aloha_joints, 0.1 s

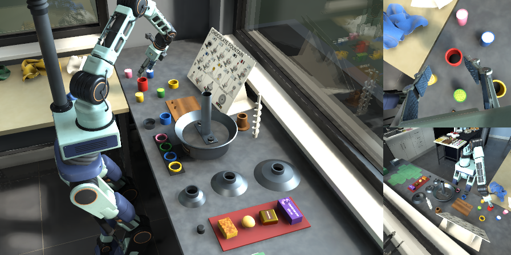R joints -38 47 5 89 35 50 68, 355 471 895, -33 37 -87, 77 64 -2, 80. Torso joints 372. Base. Camera -76 -1336 1971, 28 74 -62, 94 -35 0
[-0.661, 0.827, 0.087, 1.548, 0.614, 0.872, 1.182, 0.58, 0.372, 0.000, 0.000, 0.000]

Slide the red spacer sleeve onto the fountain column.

[-0.693, 0.892, 0.075, 1.486, 0.647, 0.850, 1.179, 0.58, 0.372, 0.000, 0.000, 0.000]
